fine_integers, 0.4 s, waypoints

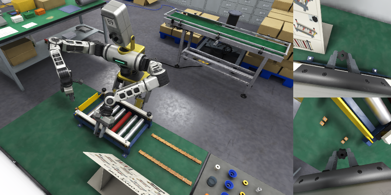R 449 -170 120, -1 -1 -100, 67 75 -1, 29. L 607 161 145, 56 -7 -82, -13 -99 0, 30. Base. Camera 1010 601 997, -65 -27 -71, -43 90 5
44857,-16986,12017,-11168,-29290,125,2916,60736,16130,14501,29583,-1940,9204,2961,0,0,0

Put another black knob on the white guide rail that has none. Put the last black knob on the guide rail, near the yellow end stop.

48447,-10982,15450,-1292,-31348,95,0,56389,24637,18906,29599,-1927,9101,0,-9,2,-1
